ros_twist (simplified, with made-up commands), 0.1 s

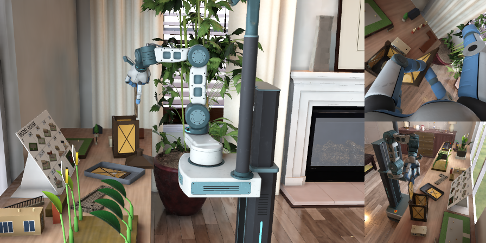R 378 -441 371, 18 -74 -65, -98 -21 -3, 0, tips 0 -10 153, 99 0 155, 0 6 151, -98 0 156. Base. Camera 269 1534 673, -6 -97 -24, -100 6 3

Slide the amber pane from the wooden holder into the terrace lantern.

twist: {linear: {x: -0.001, y: -0.001, z: -0.020}, angular: {x: 0.00, y: 0.00, z: 0.00}}
gripper: {position: 0.000}
thumb: {thumb_x: 0.000, thumb_y: 0.000, thumb_z: 0.000}
index: {index_x: 0.000, index_y: 0.000, index_z: 0.000}
middle: {middle_x: 0.000, middle_y: 0.000, middle_z: 0.000}
ring: {ring_x: 0.000, ring_y: 0.000, ring_z: 0.000}
cmd_vel: {linear: {x: 0.000, y: 0.000}, angular: {z: 0.00}}
